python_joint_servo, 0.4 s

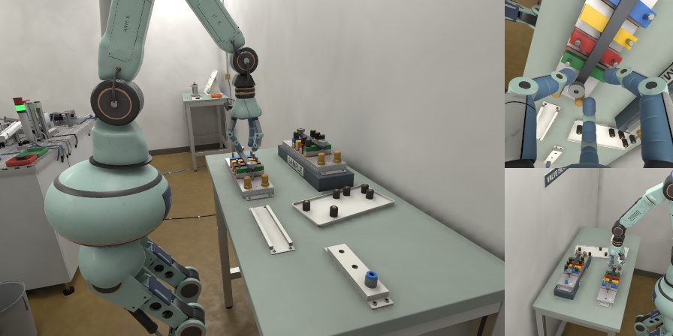R joints 1 6 132 1 34 -1, 322 -4 128, 0 1 -100, 100 -2 0, 39, tips 0 -27 147, 24 14 146, -24 14 147. Torso joints 267. Base. Camera 125 -886 390, 22 91 -35, 97 -25 -4
arm.servo_j([0.022, 0.099, 2.312, 0.026, 0.585, -0.024])
arm.gripper.move(0.039)
arm.move_thumb(0.000, -0.027, 0.147)
arm.move_index(0.024, 0.014, 0.146)
arm.move_middle(-0.024, 0.014, 0.147)
torso.move(0.267)
base.move(0.000, 0.000, 0.000)

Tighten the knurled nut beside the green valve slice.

arm.servo_j([0.147, 0.194, 2.322, 0.055, 0.484, -0.533])
arm.gripper.move(0.040)
arm.move_thumb(0.000, -0.028, 0.147)
arm.move_middle(-0.024, 0.013, 0.147)
